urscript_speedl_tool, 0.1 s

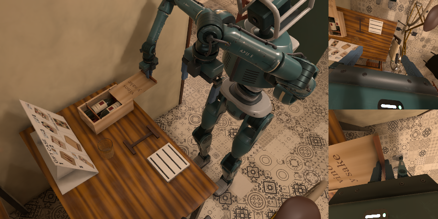R -52 1174 1169, 0 100 0, 72 0 69, 11. L 124 604 558, 0 100 0, 64 0 -77, 110. Base. Camera 2025, 3 79 61, 100 -4 0

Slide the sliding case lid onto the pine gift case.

speedl(in_tool([0.002, -0.179, -0.004, 0.00, 0.00, 0.00]), a=5) # right
rq_move(254) # right
speedl(in_tool([0.000, 0.000, 0.000, 0.00, 0.00, 0.00]), a=5) # left
rq_move(0) # left
set_base([0.000, 0.000, 0.00])
